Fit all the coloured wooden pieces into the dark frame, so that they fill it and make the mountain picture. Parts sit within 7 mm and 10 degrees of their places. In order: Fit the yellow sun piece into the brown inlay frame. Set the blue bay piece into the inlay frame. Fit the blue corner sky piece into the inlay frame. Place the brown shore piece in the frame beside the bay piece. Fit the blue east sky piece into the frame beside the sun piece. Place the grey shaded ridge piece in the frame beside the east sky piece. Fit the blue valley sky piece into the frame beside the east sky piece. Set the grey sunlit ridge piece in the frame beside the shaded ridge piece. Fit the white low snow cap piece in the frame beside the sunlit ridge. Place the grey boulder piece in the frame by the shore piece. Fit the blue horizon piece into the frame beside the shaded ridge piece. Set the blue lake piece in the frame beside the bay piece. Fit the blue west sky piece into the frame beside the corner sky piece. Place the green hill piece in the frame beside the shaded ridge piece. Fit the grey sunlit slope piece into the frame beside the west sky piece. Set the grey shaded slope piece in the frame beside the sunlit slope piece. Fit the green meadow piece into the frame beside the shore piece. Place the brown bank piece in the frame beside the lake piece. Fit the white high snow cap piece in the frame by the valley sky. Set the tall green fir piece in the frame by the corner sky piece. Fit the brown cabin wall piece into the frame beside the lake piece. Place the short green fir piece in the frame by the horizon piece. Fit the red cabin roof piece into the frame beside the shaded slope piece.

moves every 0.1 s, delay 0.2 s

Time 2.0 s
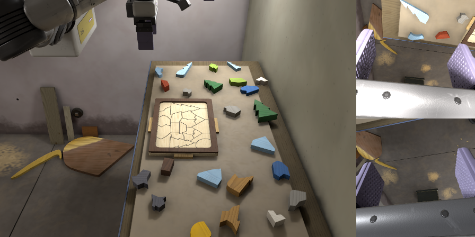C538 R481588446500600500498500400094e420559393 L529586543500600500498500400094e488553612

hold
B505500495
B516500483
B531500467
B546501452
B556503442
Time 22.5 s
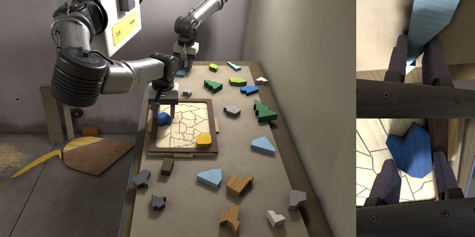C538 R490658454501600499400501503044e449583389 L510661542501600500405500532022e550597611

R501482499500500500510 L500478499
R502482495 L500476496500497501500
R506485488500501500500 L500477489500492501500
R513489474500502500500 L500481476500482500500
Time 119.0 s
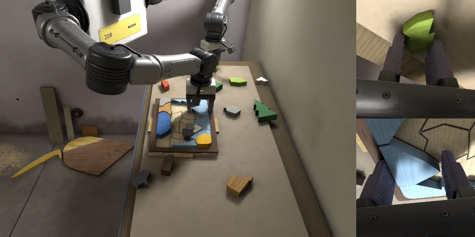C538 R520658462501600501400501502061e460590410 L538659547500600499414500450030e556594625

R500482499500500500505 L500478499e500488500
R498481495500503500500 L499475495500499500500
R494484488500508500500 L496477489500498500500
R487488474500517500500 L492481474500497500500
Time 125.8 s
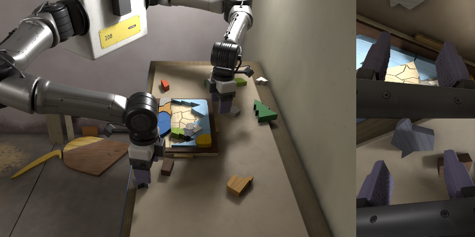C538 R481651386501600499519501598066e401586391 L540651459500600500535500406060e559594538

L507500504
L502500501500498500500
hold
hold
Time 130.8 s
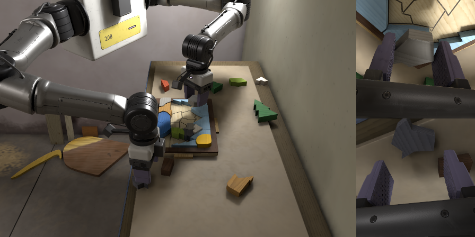C538 R481651386500600499519501598066e401586391 L515646459500600499441500581049e555591531

L490507499500526500500
L494509499500515500500e498501497
L498510500500506500500
L500510500
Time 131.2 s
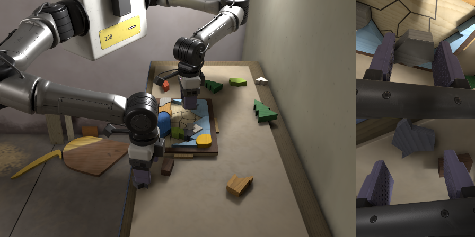C538 R481651386500600499519501598066e401586391 L509648458500600500484500599049e553592527

L500508500
L500505500
hold
hold
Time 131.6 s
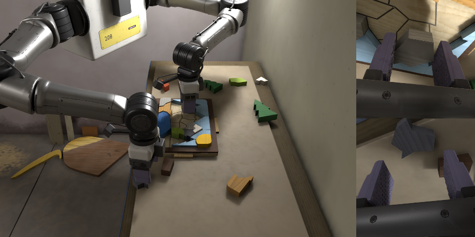C538 R481651386500600499519501598066e401586391 L509652458500600500487500599049e552594527

hold
R495505501 L500500500
R491509502 L500502500
R488512502 L500505500
R489511501501499500500 L500508500
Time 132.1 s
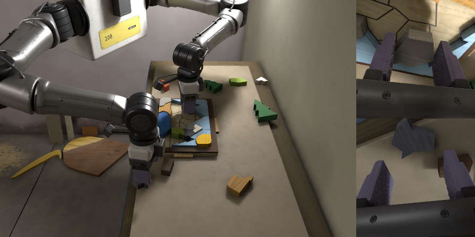C538 R480652386501600499519501598066e401586391 L509652458500600500487500599049e552594527

R493512501 L500510499
R497512501 L500510500
R500509500 L501507500
R500505500 L502504500
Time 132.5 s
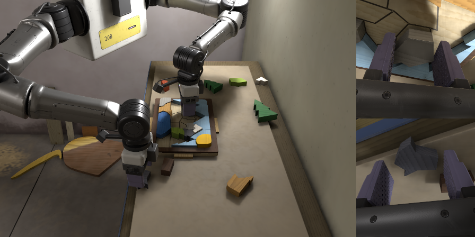C538 R476657387501600500519500598066e397588391 L509655458500600500487500599049e552596527

R500502500
R500501500
R500500500500500500483 L500500501500500501510
L500500500500500500505
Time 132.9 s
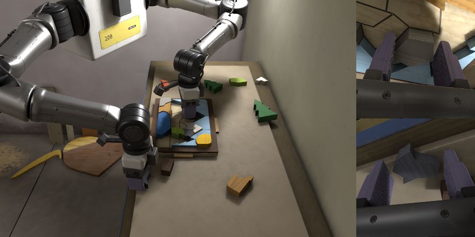C538 R476659387501600500518500598066e398589391 L510657458500600500487500599049e552597527

L500500500500500500500
hold
hold
hold
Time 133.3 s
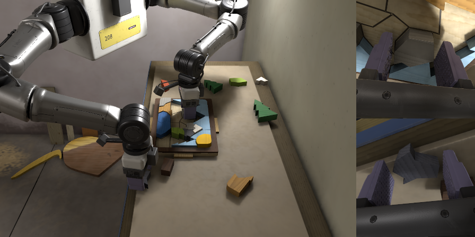C538 R476659387501600500518500598056e398589391 L509657458499600500487500599059e552597527

hold
hold
R500496500 L501497500
R500491500 L501493500
R500484500 L500487500
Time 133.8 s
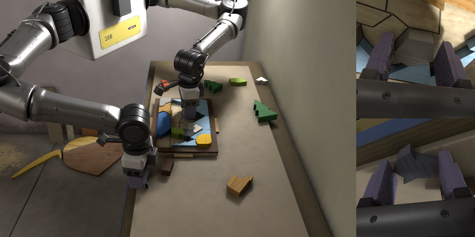C538 R476659387500600500518500598055e398589391 L509657458499600500487500599054e552597527

R501478500 L500483500500500500526
R503475504500497500500 L503482503500498500500
R506477511500492501500e505489500 L508485509500495500500
R514481525500483501500e514487500 L518490521500488500500
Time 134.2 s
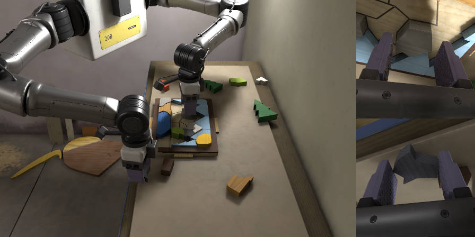C538 R476652387501600500518500598055e397587391 L510651458499600499487500599054e552595527

R522487539500474500500 L527493531500482500500
R528492551500466500500 L536497541500476500500
R531495557500461500500 L541498546500473500500e522493553
R533498559501459500500 L543501547501472500500
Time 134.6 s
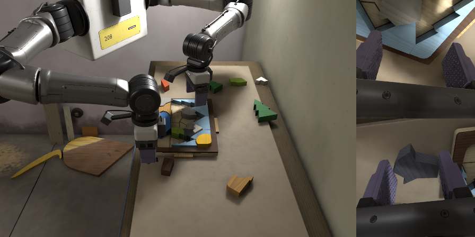C538 R483645399500600500489500599055e401583391 L518647468500600499467501595080e558592536

R533500560501458500500 L543502548501472500500
R532501560500458500500e552497510 L542505548501471500500
R532502559500459500500e554496514 L542505548500471500500
R530503553500463500500 L542505548500472500500
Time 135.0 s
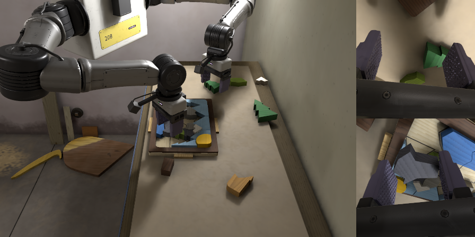C538 R496644424500600500435500576055e420582393 L536648487500600499432500574080e566590560

R525505545501469500500 L541505547500472500500
R516507531501478500500 L537505543501475500500
R509509517500488500500 L531504536501479500500e496498540
R504510506500495500500 L522503524500485500500
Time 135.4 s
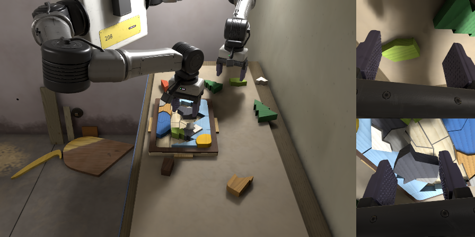C538 R508646445500600500406500535055e440582399 L553650507500600499408500540080e568592585

R501510502 L513501513500491500500
R500507499 L505500505
R500505499
R500502499
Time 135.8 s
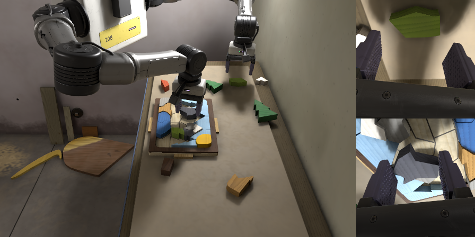C538 R510650448500600500404500528055e445585401 L562651517500600500402500522080e566592597

hold
L500500500
hold
hold
L500504500500502500500e500497499
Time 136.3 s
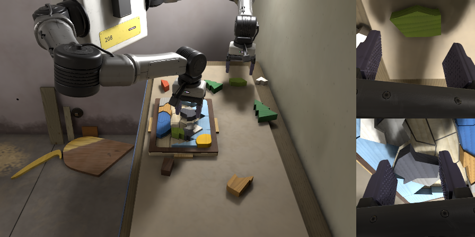C538 R510650448500600500404500528055e445585401 L562651517500600500403500522080e566592597

R500501500 L500509499500504500500
R500503500 L501512499500505499500
R500506500 L500512500500505499500
R500506501 L500510500
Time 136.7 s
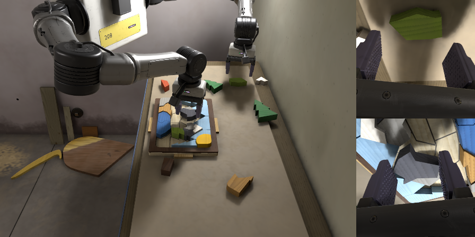C538 R510651448500600500404500528055e445584401 L562653516500600500403500526080e566591597

R500507500 L500511500
R500507500 L500509500
R499507500 L500505500
R500506500
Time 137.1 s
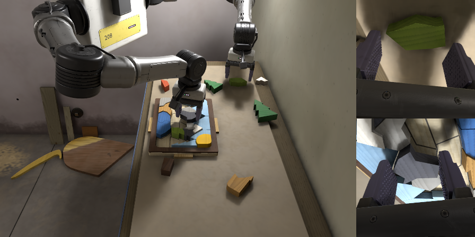C538 R510653448500600500404500528055e446586401 L562658517501600500404501529080e566593596

R500505500
R500503500 L500500499
hold
hold
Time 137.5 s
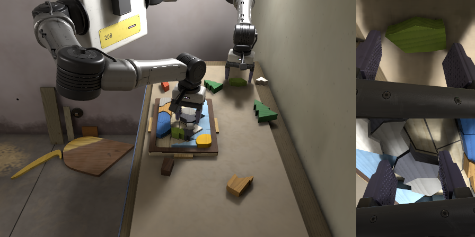C538 R509656448500600500404500528055e446588401 L562659516501600500404501529080e566594596

hold
R500500500500500500510 L500500501500500500483
R500500500500500500505
L500500500
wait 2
